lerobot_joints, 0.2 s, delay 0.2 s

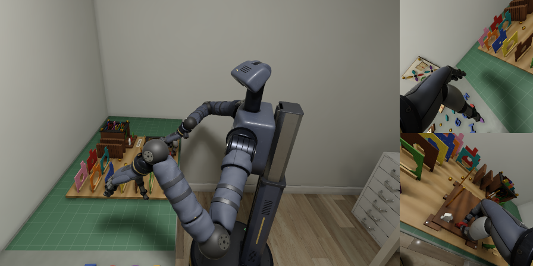R joints 67 40 -83 128 -145 83 -108, 456 -78 69, 2 -1 -100, 97 24 2, 0, tips 15 36 124, 16 54 126, 7 45 63, -10 42 56, -22 42 51. L joints 7 63 35 121 71 -103 14, 407 455 246, 0 0 -100, -100 0 0, 96, tips 15 12 123, 21 -106 124, 4 -106 125, -13 -107 122, -28 -104 102. Torso joints 647. Base. Camera 85 956 784, 17 -87 -46, -97 -23 7
{"right_j1.pos": 67.1, "right_j2.pos": 40.4, "right_j3.pos": -83.1, "right_j4.pos": 128.2, "right_j5.pos": -145.0, "right_j6.pos": 83.0, "right_j7.pos": -107.5, "right_grip.pos": 0, "right_thumb_x.pos": 14.8, "right_thumb_y.pos": 36.2, "right_thumb_z.pos": 123.8, "right_index_x.pos": 16.2, "right_index_y.pos": 53.8, "right_index_z.pos": 125.6, "right_middle_x.pos": 6.6, "right_middle_y.pos": 44.6, "right_middle_z.pos": 63.0, "right_ring_x.pos": -10.0, "right_ring_y.pos": 42.1, "right_ring_z.pos": 56.3, "right_little_x.pos": -21.8, "right_little_y.pos": 41.6, "right_little_z.pos": 50.7, "left_j1.pos": 6.7, "left_j2.pos": 62.8, "left_j3.pos": 35.3, "left_j4.pos": 121.0, "left_j5.pos": 70.7, "left_j6.pos": -103.3, "left_j7.pos": 13.8, "left_grip.pos": 100, "left_thumb_x.pos": 15.0, "left_thumb_y.pos": 12.0, "left_thumb_z.pos": 123.1, "left_index_x.pos": 21.1, "left_index_y.pos": -105.6, "left_index_z.pos": 124.2, "left_middle_x.pos": 4.0, "left_middle_y.pos": -106.2, "left_middle_z.pos": 125.3, "left_ring_x.pos": -12.6, "left_ring_y.pos": -106.9, "left_ring_z.pos": 121.5, "left_little_x.pos": -28.1, "left_little_y.pos": -104.4, "left_little_z.pos": 102.2, "t1.pos": 646.5, "forward.pos": 0.0, "left.pos": 0.0, "turn_left.pos": 0.0}

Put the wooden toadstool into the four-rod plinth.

{"right_j1.pos": 66.2, "right_j2.pos": 40.2, "right_j3.pos": -83.9, "right_j4.pos": 127.7, "right_j5.pos": -146.6, "right_j6.pos": 82.5, "right_j7.pos": -107.2, "right_grip.pos": 0, "right_thumb_x.pos": 16.5, "right_thumb_y.pos": 49.1, "right_thumb_z.pos": 119.7, "right_index_x.pos": 18.5, "right_index_y.pos": 39.9, "right_index_z.pos": 119.9, "right_middle_x.pos": 6.6, "right_middle_y.pos": 44.6, "right_middle_z.pos": 62.8, "right_ring_x.pos": -10.1, "right_ring_y.pos": 42.3, "right_ring_z.pos": 56.2, "right_little_x.pos": -21.3, "right_little_y.pos": 41.2, "right_little_z.pos": 51.0, "left_j1.pos": 6.7, "left_j2.pos": 62.8, "left_j3.pos": 35.3, "left_j4.pos": 121.0, "left_j5.pos": 70.7, "left_j6.pos": -103.3, "left_j7.pos": 13.8, "left_grip.pos": 100, "left_thumb_x.pos": 15.0, "left_thumb_y.pos": 12.0, "left_thumb_z.pos": 123.1, "left_index_x.pos": 21.1, "left_index_y.pos": -105.6, "left_index_z.pos": 124.2, "left_middle_x.pos": 4.0, "left_middle_y.pos": -106.2, "left_middle_z.pos": 125.3, "left_ring_x.pos": -12.6, "left_ring_y.pos": -106.9, "left_ring_z.pos": 121.5, "left_little_x.pos": -28.1, "left_little_y.pos": -104.4, "left_little_z.pos": 102.2, "t1.pos": 646.6, "forward.pos": 0.0, "left.pos": 0.0, "turn_left.pos": 0.0}
